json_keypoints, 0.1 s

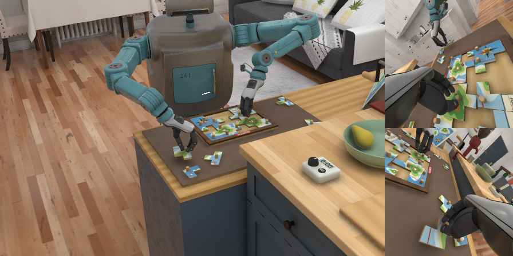R 687 -145 68, 0 0 -100, 34 94 0, 5, tips 15 37 125, 23 56 125, 6 57 125. L 488 152 68, 0 -3 -100, -77 63 -2, 17, tips 16 -30 124, 23 -62 125, 6 -63 124. Base. Camera 2191 -370 968, -87 15 -48, 20 98 -6
{"right": {"points": [687.0, -145.1, 188.4, 682.7, -156.8, 68.4, 691.1, -133.6, 68.4], "thumb": [15.0, 36.6, 124.7], "index": [23.5, 55.8, 125.1], "middle": [6.1, 56.8, 125.2]}, "left": {"points": [487.9, 154.8, 187.7, 473.2, 163.2, 67.4, 501.8, 139.8, 68.0], "thumb": [15.5, -30.4, 123.8], "index": [23.5, -62.1, 124.6], "middle": [6.4, -62.7, 124.5]}, "base": [0.0, 0.0, 0.000]}

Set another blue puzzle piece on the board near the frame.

{"right": {"points": [666.0, -114.9, 199.4, 662.7, -124.5, 79.4, 669.0, -105.6, 79.4], "thumb": [15.0, 40.5, 123.7], "index": [23.1, 54.1, 124.5], "middle": [6.0, 54.6, 124.2]}, "left": {"points": [500.2, 186.5, 190.7, 485.0, 196.0, 70.5, 515.3, 172.5, 70.9], "thumb": [15.4, -29.9, 124.2], "index": [24.0, -63.6, 125.1], "middle": [6.5, -62.3, 124.2]}}
